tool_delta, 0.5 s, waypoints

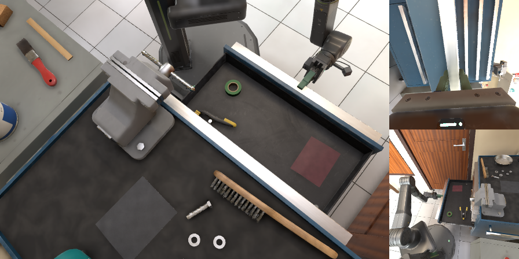R 262 915 431, -67 0 -74, 0 -100 0, 24. Camera 1551, -11 95 30, 99 12 0

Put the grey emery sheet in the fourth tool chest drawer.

R500499449500501500536
